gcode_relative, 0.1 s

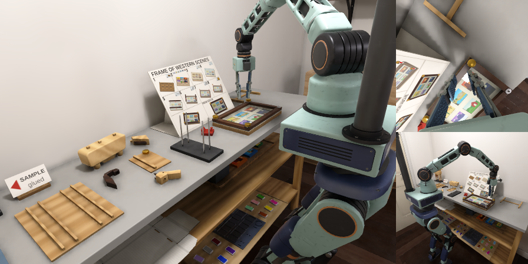R 538 -348 87, 0 1 -100, -61 -80 0, 34. Base. Camera -167 747 477, 63 -66 -41, -74 -66 -6

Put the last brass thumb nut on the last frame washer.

G91 G1 X2.2 Y28.2 Z1.7 A-0.2 B0.4 C3.3 S33.6
